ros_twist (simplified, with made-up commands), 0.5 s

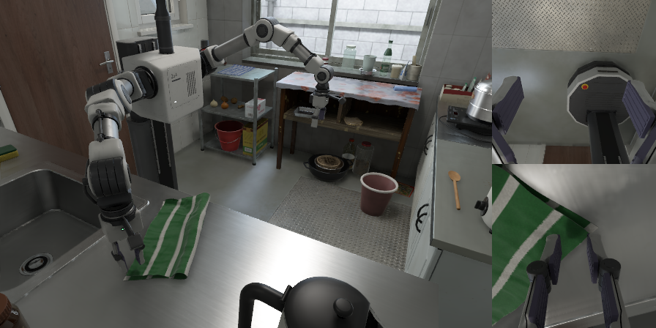R 556 -741 41, 4 -2 -100, -38 -93 1, 26. L 680 247 46, 0 0 -100, 0 -100 0, 96. Camera 1020 -1051 582, -41 76 -50, 88 48 1

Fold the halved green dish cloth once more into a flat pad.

right_twist: {linear: {x: 0.008, y: -0.004, z: -0.050}, angular: {x: 0.01, y: 0.01, z: 0.02}}
right_gripper: {position: 0.022}
left_twist: {linear: {x: 0.000, y: 0.000, z: 0.000}, angular: {x: 0.00, y: 0.00, z: 0.00}}
left_gripper: {position: 0.096}
